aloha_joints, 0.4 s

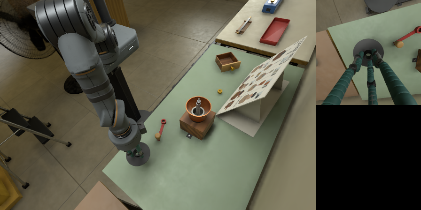R joints 20 18 45 125 -5 11 -69, 447 -243 93, 0 -1 -100, -50 87 -1, 31. Torso joints 857. Base. Camera 754 -335 759, -46 40 -80, 78 61 -15
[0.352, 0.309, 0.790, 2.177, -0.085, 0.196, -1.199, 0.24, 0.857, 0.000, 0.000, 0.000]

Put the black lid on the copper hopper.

[0.218, 0.251, 0.581, 2.228, -0.109, 0.387, -1.081, 0.20, 0.857, 0.000, 0.000, 0.000]
